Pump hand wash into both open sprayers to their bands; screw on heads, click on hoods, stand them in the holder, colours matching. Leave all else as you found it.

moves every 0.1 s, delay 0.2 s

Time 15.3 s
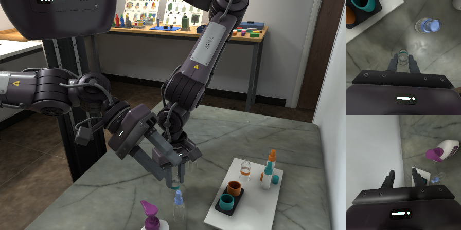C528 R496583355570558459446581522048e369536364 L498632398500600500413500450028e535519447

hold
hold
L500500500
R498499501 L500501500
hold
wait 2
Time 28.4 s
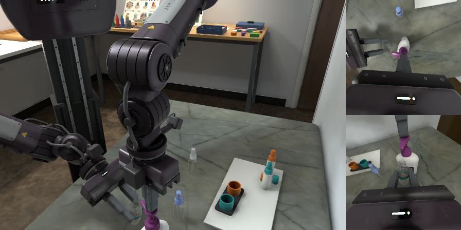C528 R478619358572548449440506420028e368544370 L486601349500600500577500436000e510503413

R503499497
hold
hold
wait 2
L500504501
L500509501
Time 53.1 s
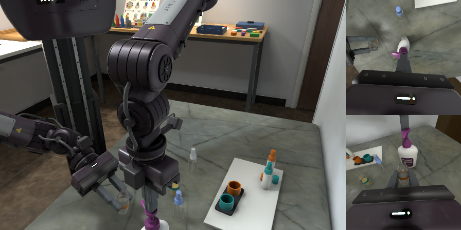C528 R469619368572548450440505420027e360546375 L486601349500600500577500436000e510504413

hold
hold
hold
R504500497 L500499501499501500500
R510500492
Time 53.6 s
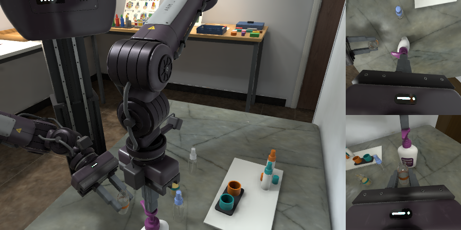C528 R469619368572548450440505420027e360546375 L486601349500600500577500436000e510504413

R515499486
R519498482
R518499483
R515499486 L500500502
R511499490
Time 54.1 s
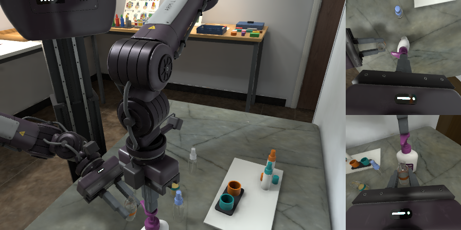C528 R476619360572548449440505420027e365546373 L486601349500600499576499435000e510504413

R507499492
R504499496
hold
hold
hold
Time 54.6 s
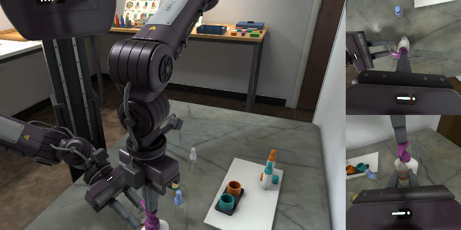C528 R481619355572548449440505420027e368546372 L486601349500600499576499435000e510504413

hold
hold
hold
hold
hold
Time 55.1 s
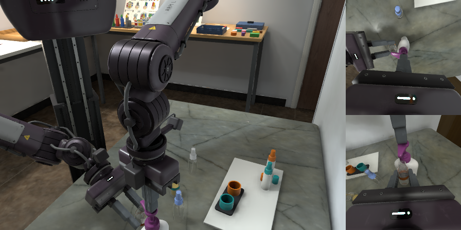C528 R481619355572548449440505420027e368546372 L486601349500600499576499435000e510504413

hold
L500504501e495500497
L500508501
L500510502
L500512502
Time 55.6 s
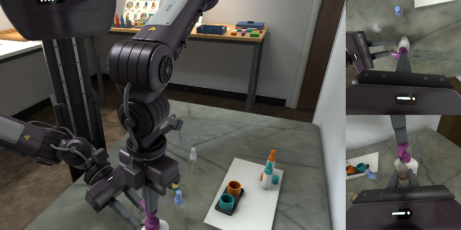C528 R481619356572548450440505420027e368546372 L486602349500600499576500435000e510504413

L500511502
L500510502
L500504502
L500496502
L500492502
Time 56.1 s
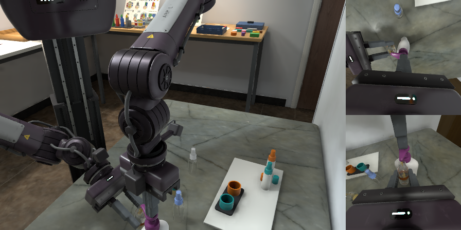C528 R481619356572548449440505420027e368546372 L486605349500600499576499435000e509505413

L500492502
L500499502
L500506502
L499510502
L499512502
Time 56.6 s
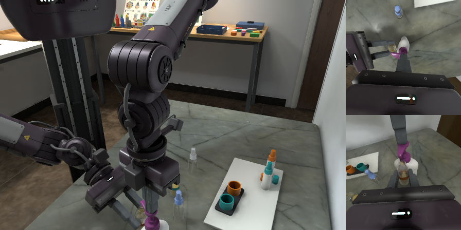C528 R481619355572548450440505420027e368546372 L486602349500600499576500435000e510504413

L499511502
L500510502
L500503502
L500496502
L500492502
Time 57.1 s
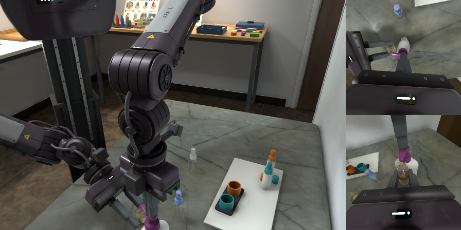C528 R481619356572548449440505420027e368546372 L486605349500600499576499435000e509505413

L500492502
L499499502
L499506502
L499510502
L499512502
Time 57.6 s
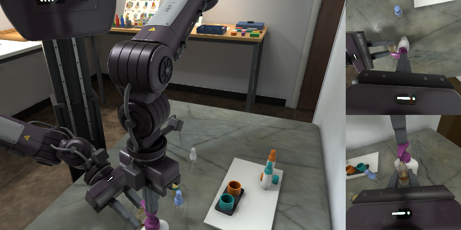C528 R481619355572548450440505420027e368546372 L486602349500600499576499435000e510504413

L499511502
L499510502
L499503503
L499496503
L500492502
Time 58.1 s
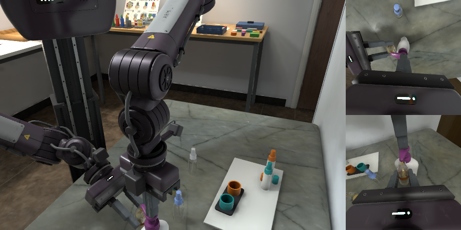C528 R481619356572548449440505420027e368546372 L486605349501600499576499435000e509505413

L500492502
L499499502
L499506502
L499510502
L499512502
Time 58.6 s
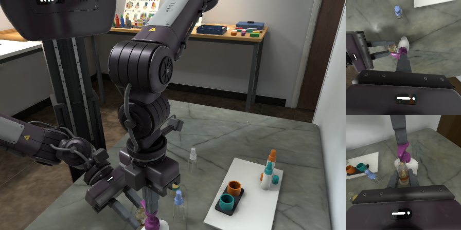C528 R481619355572548450440505420027e368546372 L486602349500600499576499435000e510504413

L499511502
L499510502
L499503503e498499499
L500496503
L500492502
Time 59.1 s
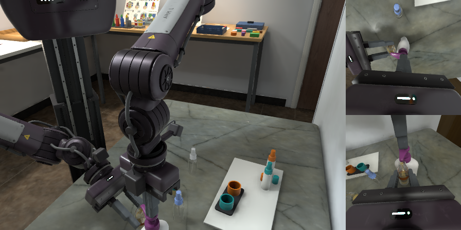C528 R481619356572548449440505420027e368546372 L486605349500600499576499435000e509505413

L499492502
L499499502
L500506502
L500509502
L500511502
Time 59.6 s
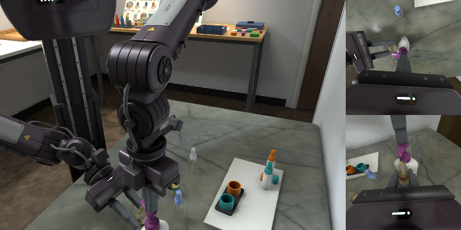C528 R481619355572548450440505420027e368546372 L486602349500600499576499435000e510504413

L500512502
L500510502
L500503502
L500496503
L500492503
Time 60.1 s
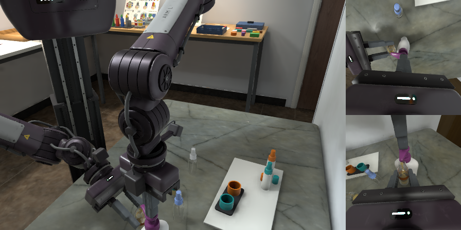C528 R481619356572548449440505420027e368546373 L486605349500600499576499435000e509505413

L500492502
L500499502
L500506502
L500510502
L500512502
